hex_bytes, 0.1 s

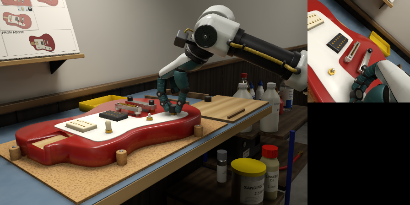R 42 184 700, -2 100 0, -75 -2 66, 14, tips 16 31 124, 24 60 125, 5 62 123, -10 43 56, -22 42 51. Base. Camera 258, -1 24 97, 100 4 0

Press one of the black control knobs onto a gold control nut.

8018097C6800800800FEB800800800800800800800800800800800800800800800800800800
